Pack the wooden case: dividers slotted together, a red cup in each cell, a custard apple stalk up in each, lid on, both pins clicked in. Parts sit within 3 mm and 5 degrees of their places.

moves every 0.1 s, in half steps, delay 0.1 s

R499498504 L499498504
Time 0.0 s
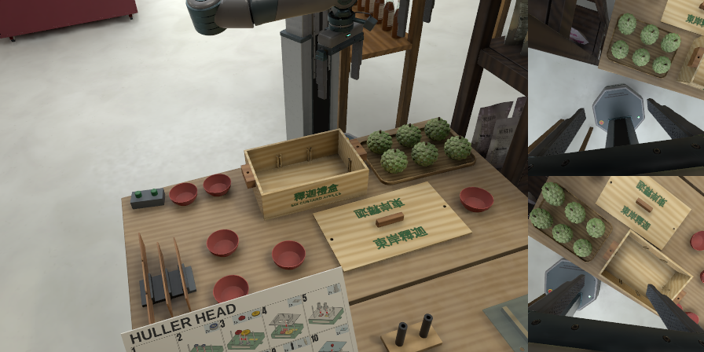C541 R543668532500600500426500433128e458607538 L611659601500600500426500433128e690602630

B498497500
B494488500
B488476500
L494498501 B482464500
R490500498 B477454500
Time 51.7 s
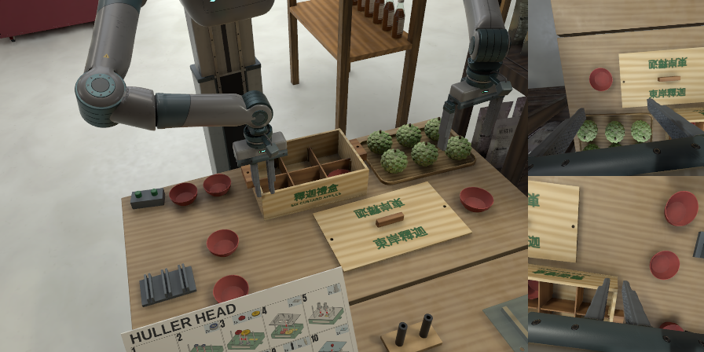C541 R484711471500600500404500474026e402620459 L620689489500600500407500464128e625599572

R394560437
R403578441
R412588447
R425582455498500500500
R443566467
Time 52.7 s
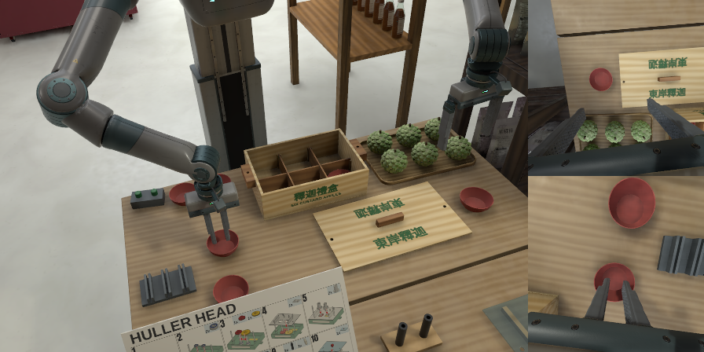C541 R454733452500600500404500474026e381623466 L620689489500600500407500464128e625599572

hold
R502514502
R503528505
R503540505
R501540504
R500528500
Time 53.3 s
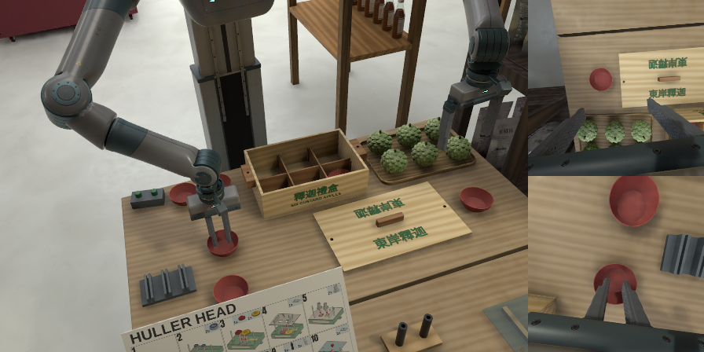C541 R455737453500600500404500474026e383626466 L620689489500600500407500464128e625599572

R500514502
hold
hold
hold
hold
R498498502500500500520
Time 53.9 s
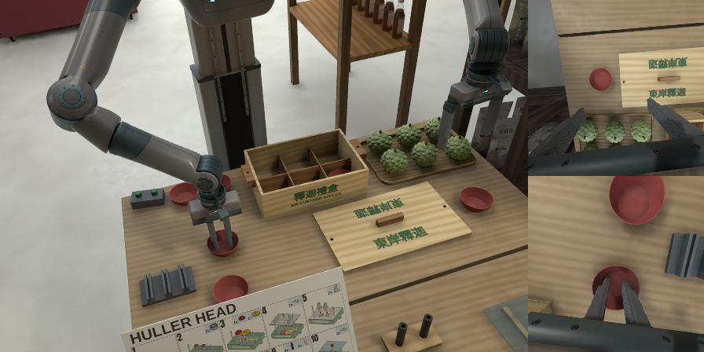C541 R455741453500600500404500474026e384628467 L620689489500600500407500464128e625599572

hold
hold
hold
R500490502498500500506
R502476502
R511450508
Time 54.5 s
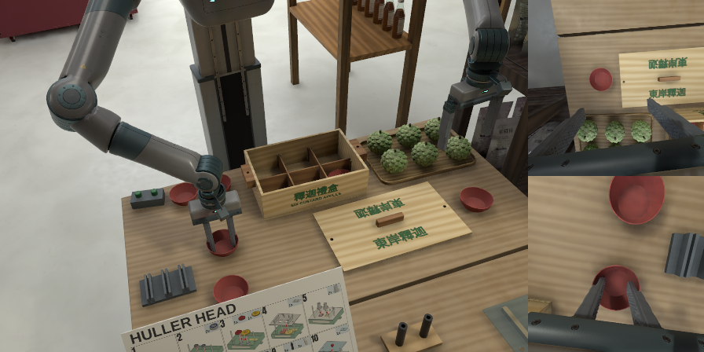C541 R455740453500600500404500474045e384628467 L620689489500600500407500464128e625599572

R523424519
R539402532
R548392539
R558394549
R567402555502500500500
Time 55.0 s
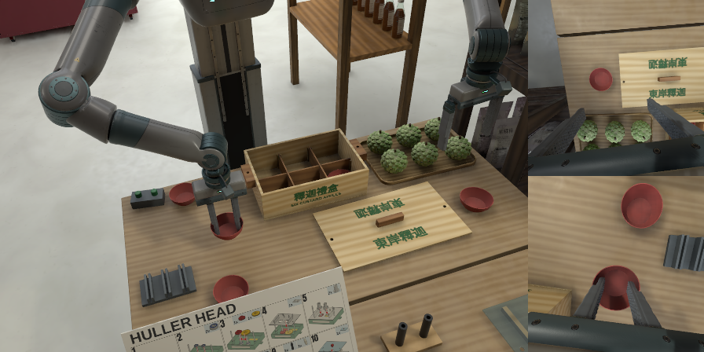C541 R460725457500600499404500474046e383621464 L620689489500600500407500464128e625599572

R580422564
R590448572
R598472577
R601488582
R603498582
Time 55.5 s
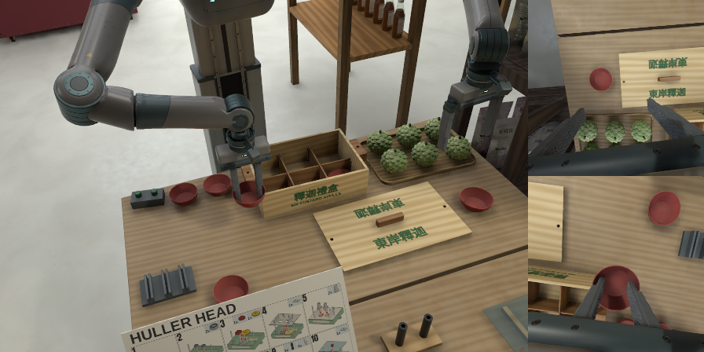C541 R478710470500600499404500474046e397619460 L620689489500600500407500464128e625599572

R603500582
R603500582
R603500582
R601502582
R599502579
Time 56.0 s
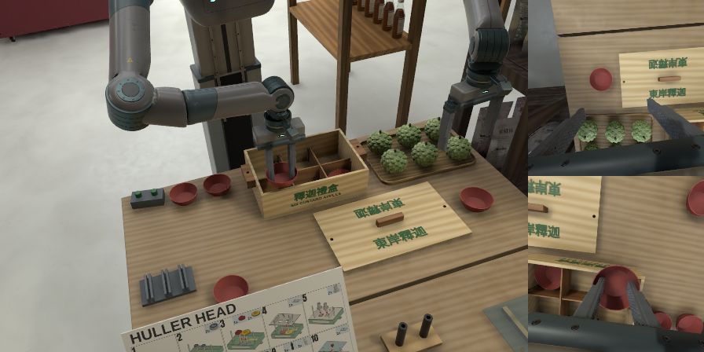C541 R500710488500600500404499474046e421626462 L620689489500600500407500464128e625599572

R585500569
R565498553
R538498534
hold
R503498507
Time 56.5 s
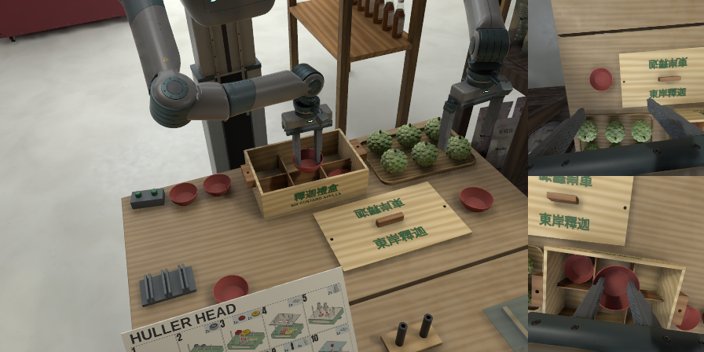C541 R518710501499600499404499474046e441630468 L621689489500600500407500464128e625599572

hold
hold
hold
R498512502
R498528502
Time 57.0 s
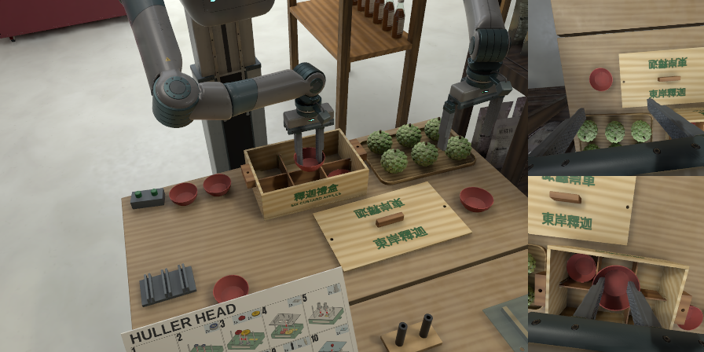C541 R519710501500600500404500474046e441630469 L620689489500600500407500464128e625599572

R498556502
R500580502
R500600502
R498604502
R498590500
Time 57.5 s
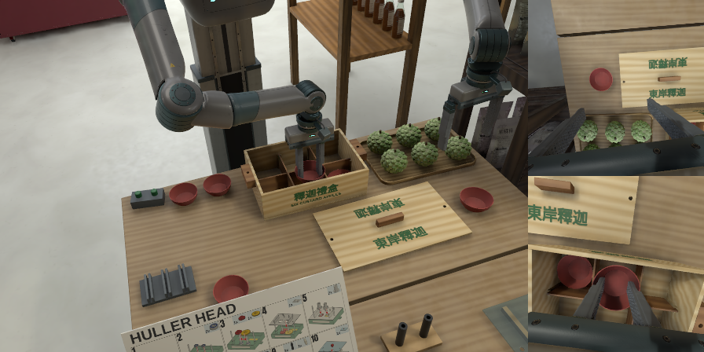C541 R519725502500600500404499474046e442636472 L620689489500600500407500464128e625599572

R498568502
R498548502
R498534502
hold
hold
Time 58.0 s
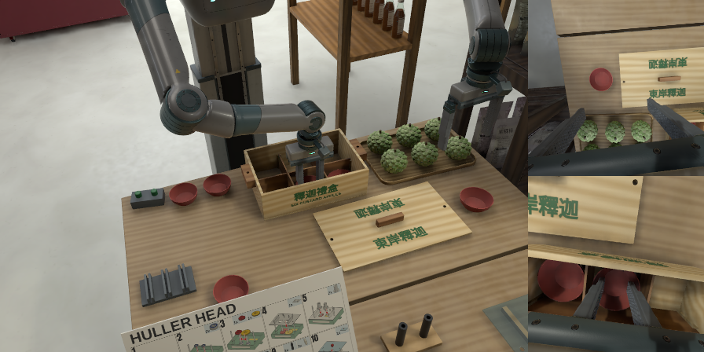C541 R519738502500600500404500474046e442642478 L620689489500600500407500464128e625599572

R498500500
hold
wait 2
R498498502500500500490
R498498502500500500490
R498500502500500500490
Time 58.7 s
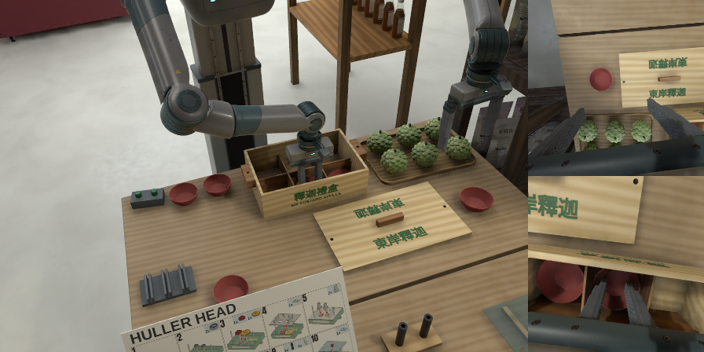C541 R519739502500600499404500474036e442643478 L620689489500600500407500464128e625599572

hold
hold
hold
R498496502
R498482500
R498462500
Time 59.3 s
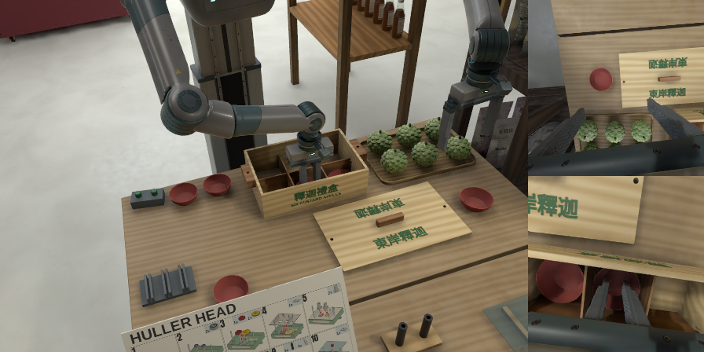C541 R519739502500600500404500474026e442643478 L620689489500600500407500464128e625599572

R498426500
R498398502
R493376503
R483374505
R447400511
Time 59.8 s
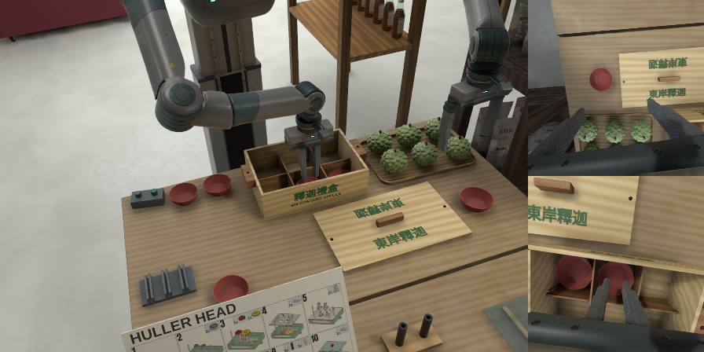C541 R519721502500600499404500474026e442636472 L620689489500600500407500464128e625599572

R408434513e427480468
R376470520e399498475
R364490521502500500500
R361500523
R361502523
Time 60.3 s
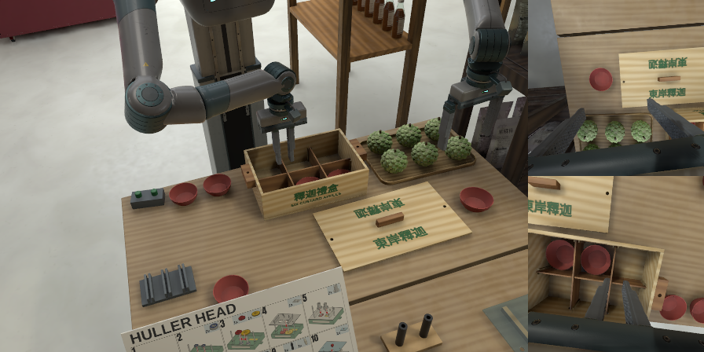C541 R498710505501600499404500474026e426631465 L620689489500600500407500464128e625599572

R363502523
R361504523
R361506523
R364512521
R374534521
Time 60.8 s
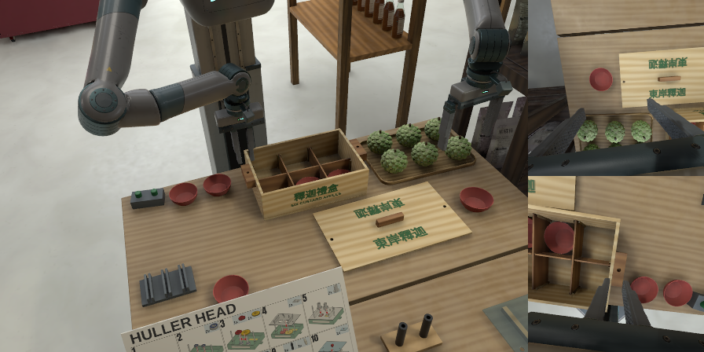C541 R469711509501600500404500474026e400631465 L620689489500600500407500464128e625599572

R387560520
R412588514
R435602510
R458592506
R473568505
